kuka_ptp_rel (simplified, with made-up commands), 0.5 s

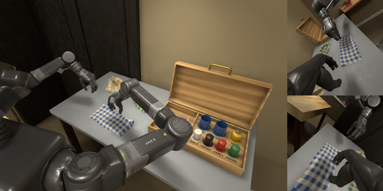R joints 79 41 -74 101 89 -63 -13, 478 -75 95, 0 0 -100, 35 94 0, 38, tips 15 20 124, 24 74 125, 6 74 125, -10 40 66, -21 39 59. L joints 83 30 -66 60 105 -85 -62, 577 153 123, 0 1 -100, 1 100 1, 36, tips 15 -21 124, 23 -73 125, 6 -73 125, -10 -40 66, -21 -39 60. Torso joints 277. Base. Camera -118 -426 724, 75 24 -62, 29 -96 -1

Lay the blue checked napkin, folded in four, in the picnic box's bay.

R: PTP_REL {A1 -2.52, A2 -6.04, A3 -2.13, A4 -3.12, A5 -5.30, A6 3.11, A7 2.06}
R: GRIP(41.1)
L: PTP_REL {A1 0.00, A2 0.01, A3 0.00, A4 0.06, A5 -0.01, A6 0.01, A7 0.04}
L: GRIP(35.6)
